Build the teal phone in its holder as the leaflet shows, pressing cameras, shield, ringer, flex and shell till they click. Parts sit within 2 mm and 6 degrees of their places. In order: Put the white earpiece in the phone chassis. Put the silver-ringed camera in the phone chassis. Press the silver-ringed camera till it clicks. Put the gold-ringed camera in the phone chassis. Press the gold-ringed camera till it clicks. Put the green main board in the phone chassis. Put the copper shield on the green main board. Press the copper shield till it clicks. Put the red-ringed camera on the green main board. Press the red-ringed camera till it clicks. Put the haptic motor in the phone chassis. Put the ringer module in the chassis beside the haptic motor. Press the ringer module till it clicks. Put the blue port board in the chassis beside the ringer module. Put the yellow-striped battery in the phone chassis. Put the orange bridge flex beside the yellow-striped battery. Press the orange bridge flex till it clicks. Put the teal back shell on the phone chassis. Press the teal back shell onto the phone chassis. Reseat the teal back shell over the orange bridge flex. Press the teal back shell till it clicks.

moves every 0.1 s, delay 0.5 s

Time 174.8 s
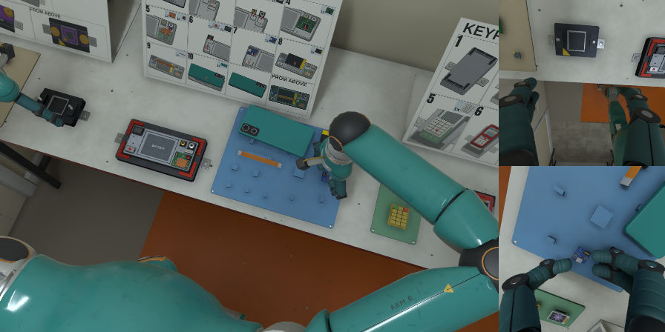C571 R539731320500600499461501592026t500478630i512520631m488521631e580652260 L381702347500600500595500470126t500575645i512426647m488426647e329645293

R500500500500477500500
R500500500500484500500
R500500500500490500500e499496500
hold
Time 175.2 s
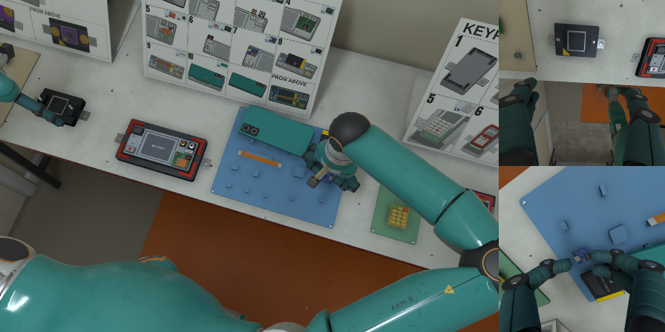C571 R539732320500600499417501556026t500478630i512520631m488521631e580653260 L381702347500600500595500470126t500575645i512426647m488426647e329645293

R499500500500499500500
R500501500
hold
hold
